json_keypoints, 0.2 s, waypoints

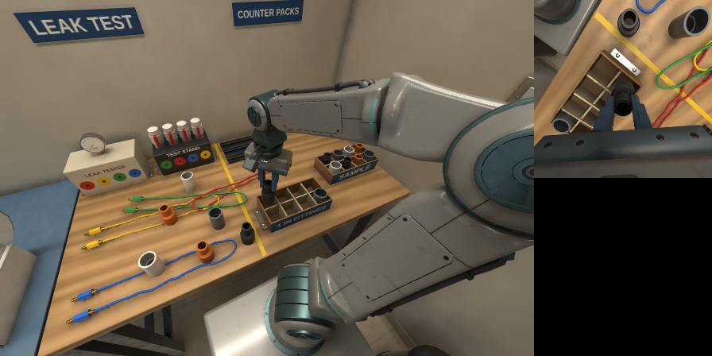R 340 -55 125, -1 0 -100, 72 69 -1, 24. Base. Head -26 46. Camera -4 115 548, 63 -30 -72, -43 -90 0
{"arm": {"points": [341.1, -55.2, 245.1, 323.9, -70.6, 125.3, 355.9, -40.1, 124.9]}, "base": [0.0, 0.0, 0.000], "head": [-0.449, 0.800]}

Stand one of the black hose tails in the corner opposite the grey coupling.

{"arm": {"points": [343.7, -55.9, 220.0, 335.1, -63.0, 100.0, 349.6, -49.2, 99.9]}, "head": [-0.451, 0.800]}
